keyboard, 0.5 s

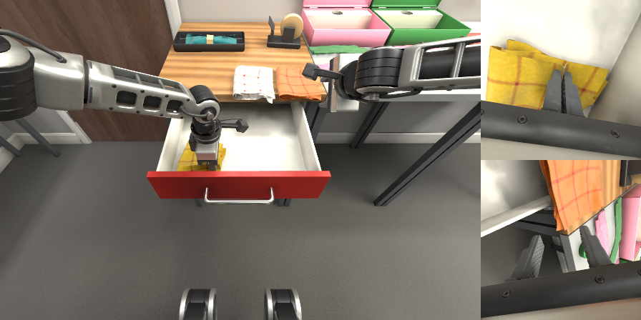R 214 318 467, -1 67 74, -1 -74 67, 51. L -78 482 358, 0 100 0, 1 0 -100, 2. Base. Head 0 52. Camera 1172, 0 79 62, 100 0 0

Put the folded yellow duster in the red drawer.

L> a1 r9 s3 q1 x2
